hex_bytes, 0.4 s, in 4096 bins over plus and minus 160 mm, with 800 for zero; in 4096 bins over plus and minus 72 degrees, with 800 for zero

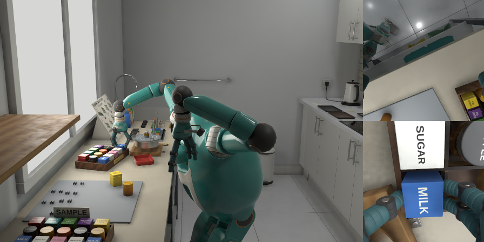R -354 659 2199, 1 100 0, -97 1 25, 40, tips 0 -29 145, 12 28 147, -12 28 147. L 4 449 1307, 1 100 0, -50 0 -86, 126, tips 0 75 145, 12 -74 147, -12 -74 147. Base. Camera 722, 0 23 97, 100 0 0

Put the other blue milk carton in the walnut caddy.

7FE801839800800800CD88007B981380083580D800845810800800800800800800000800800800800800800800800800800800800
